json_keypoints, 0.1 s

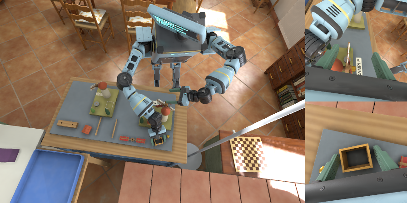R 722 -211 812, 52 9 -85, 18 -98 1, 76. L 505 -129 1066, -34 -80 -50, -92 40 0, 74. Base. Camera 925 -321 1862, -44 9 -89, 12 99 4
{"right": {"points": [660.4, -221.9, 913.8, 713.9, -163.8, 811.4, 731.0, -258.6, 811.9]}, "left": {"points": [545.7, -33.1, 1125.3, 461.4, -110.1, 1065.5, 547.7, -147.5, 1065.9]}, "base": [0.0, 0.0, 0.000]}

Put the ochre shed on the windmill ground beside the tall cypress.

{"right": {"points": [660.3, -221.3, 914.8, 717.7, -183.4, 812.5, 727.2, -238.9, 812.8]}, "left": {"points": [545.7, -33.2, 1125.3, 461.4, -110.1, 1065.4, 547.7, -147.5, 1065.9]}, "base": [0.1, 0.0, 0.000]}
